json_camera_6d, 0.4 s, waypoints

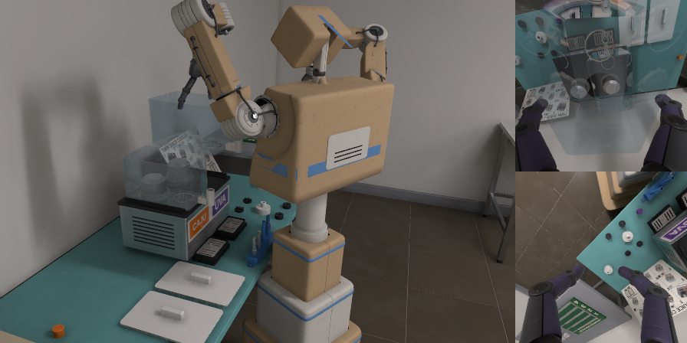R 212 -264 1743, -7 89 44, -92 11 -37, 52, tips 0 -35 146, 0 34 146. L -207 -232 1401, -18 88 44, -45 32 -83, 126, tips 0 87 138, 0 -86 138. Base. Camera 868, 3 -93 -37
{"right": {"position": [0.212, -0.264, 1.743], "rotation": [0.383, 0.431, -0.817, -0.921, 0.114, -0.372], "gripper": 0.052, "thumb": [0.000, -0.035, 0.146], "index": [0.000, 0.034, 0.146]}, "left": {"position": [-0.207, -0.232, 1.401], "rotation": [0.873, 0.348, -0.343, -0.454, 0.320, -0.831], "gripper": 0.126, "thumb": [0.000, 0.087, 0.138], "index": [0.000, -0.086, 0.138]}, "base": [0.000, 0.000, 0.000]}

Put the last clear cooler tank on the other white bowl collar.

{"right": {"position": [0.211, -0.264, 1.742], "rotation": [0.383, 0.431, -0.817, -0.921, 0.115, -0.371], "gripper": 0.052, "thumb": [0.000, -0.035, 0.146], "index": [0.000, 0.034, 0.146]}, "left": {"position": [-0.201, -0.227, 1.405], "rotation": [0.872, 0.345, -0.347, -0.457, 0.326, -0.827], "gripper": 0.126, "thumb": [0.000, 0.054, 0.148], "index": [0.000, -0.038, 0.149]}, "base": [0.000, 0.000, 0.000]}
